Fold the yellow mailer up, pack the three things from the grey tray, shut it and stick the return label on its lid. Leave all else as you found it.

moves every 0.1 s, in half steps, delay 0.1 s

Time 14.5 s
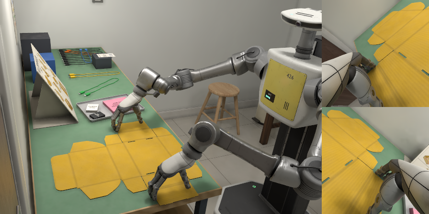C525 R478668550507600503413507451104t509490633i525613635m506615635r489613631e540642635 L524668451507600502594493533104t509510633i525386634m506385635r489387631e628636433

R553502524m500495501 L560502527502498496500i500502501m500504501
R550502523502498496500i500498501 L559502525502498496500e531504486
R550502523502496496500 L559502525502498496500
R549502522m500496501 L556502524502498496500
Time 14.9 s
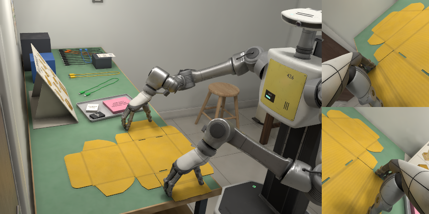C525 R489668554506600503414507450104t509490633i525613635m506613635r489613631e543645642 L536668456506600502593493535104t509510633i525388635m506387635r489387631e636638430

R549502522 L556502524m500503500
R549502522502498496500m500498501 L556504524501498497500
R548502520 L555504523
R540502519 L545502520501498494500i500499500
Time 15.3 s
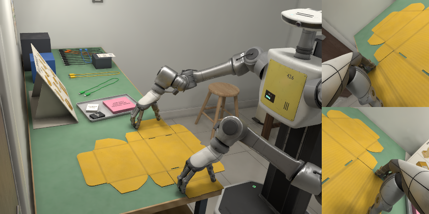C525 R498668559506600503415507448104t509490633i525611635m506611636r489613631e546647648 L547668461506600503593493536104t509510633i525389635m506388635r489387631e644639428

R532504514m501498501 L532502514
R518504509i500501500 L518502509
Rm501498500 Lm500502501
hold
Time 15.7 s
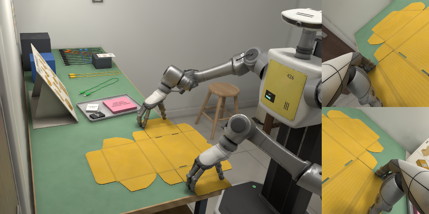C525 R504668561506600504415507448104t509490633i525611635m507614636r489613631e548649652 L553668464507600503593493537104t509510633i525387635m506387635r489387631e647640427

hold
R501480502m500496501 L503480501
R504460499501498497500 L499460498503500501500
R518462487500492500500m500499500 L477460484511496509500m500501500
